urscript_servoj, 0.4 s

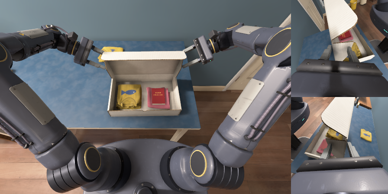R joints 6 36 -12 79 41 86 -144, 509 -174 264, -8 84 -54, 91 28 30, 51. L joints 17 34 1 81 -146 -82 39, 504 190 262, -5 -84 -54, -92 26 -31, 51. Torso joints 521. Base. Head 0 60. Camera 40 0 738, 49 0 -87, 0 -100 0
servoj([0.1112, 0.6321, -0.2178, 1.3861, 0.7133, 1.4936, -2.5175]) # right
rq_move(136) # right
servoj([0.2964, 0.5963, 0.0146, 1.4152, -2.5423, -1.4274, 0.6816]) # left
rq_move(136) # left
set_torso([0.521])
set_base([0.000, 0.000, 0.0000])
set_head([-0.0006, 1.0512])

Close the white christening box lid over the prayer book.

servoj([0.1556, 0.5843, -0.1854, 1.5258, 0.7153, 1.4228, -2.7380]) # right
rq_move(137) # right
servoj([0.3493, 0.5574, 0.0410, 1.5479, -2.5245, -1.3659, 0.4588]) # left
rq_move(137) # left
